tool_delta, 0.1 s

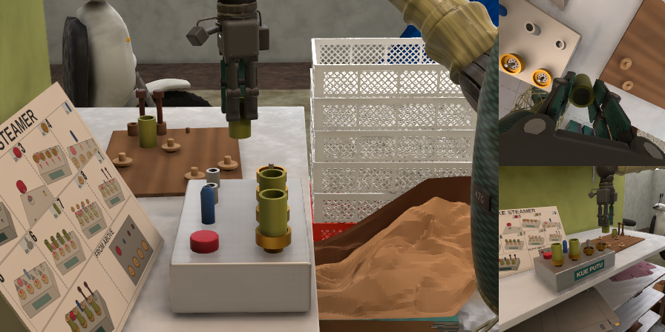R -24 390 1318, 0 100 1, -20 -1 98, 34. Camera 581, -1 35 94, 100 2 0

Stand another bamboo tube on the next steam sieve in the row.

R494440500501500500498
